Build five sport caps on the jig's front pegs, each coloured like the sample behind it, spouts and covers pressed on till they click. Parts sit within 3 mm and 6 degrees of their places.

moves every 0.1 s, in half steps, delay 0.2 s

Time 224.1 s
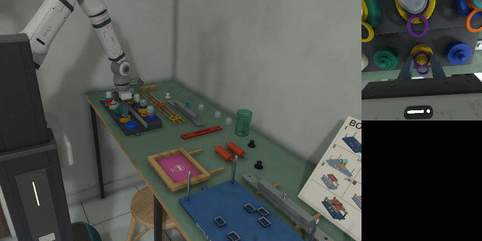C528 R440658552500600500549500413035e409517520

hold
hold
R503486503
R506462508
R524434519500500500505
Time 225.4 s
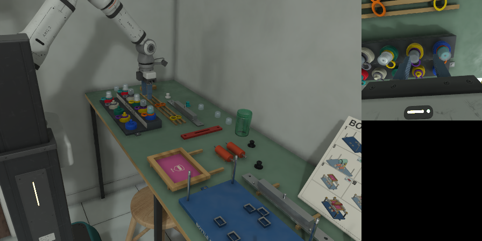C528 R472637561499600500549501413048e417519515

R601578501
R580576505
R556564510
R533542511
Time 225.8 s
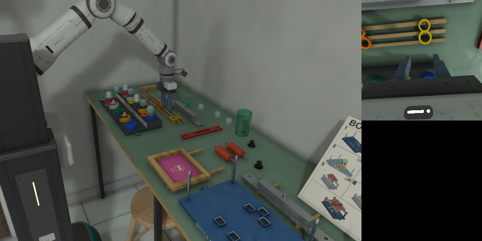C528 R493651560499600500549501413048e432536518

R514520507
hold
hold
hold
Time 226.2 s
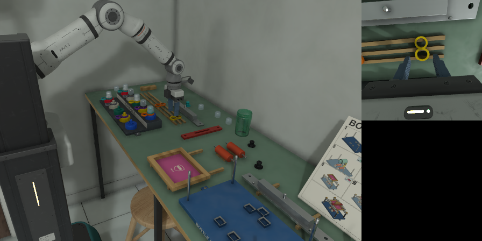C528 R497657562500600500549500413048e436542520

hold
R500512500
R500524500
R500532500
R500528500
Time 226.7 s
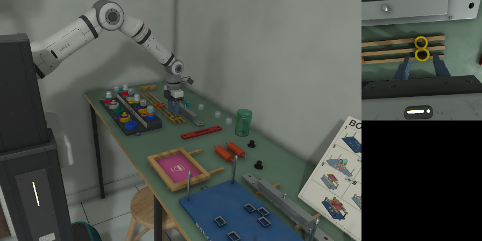C528 R497659562500600500549500413048e436543520

R500520500
R500512500
R500506500
hold
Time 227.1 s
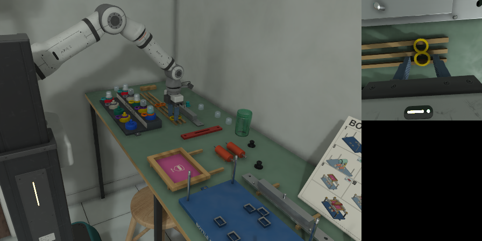C528 R497663562500600500549500413048e438546521

R500500500500498500483
hold
hold
hold
